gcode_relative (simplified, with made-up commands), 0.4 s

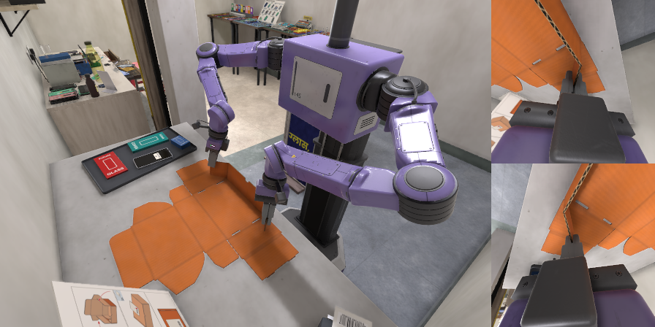R 433 -166 869, 22 -7 -97, 68 73 10, 2. L 409 157 853, 25 16 -95, -77 63 -10, 6. Base. Camera 724 529 1465, -42 -66 -63, -84 54 0

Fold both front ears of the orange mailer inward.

T1 G91 G1 X11.4 Y29.6 Z1.4 A-4.2 B0.8 C29.0 S0.0
T2 G91 G1 X12.9 Y-23.8 Z0.9 A3.8 B1.2 C-28.1 S0.0
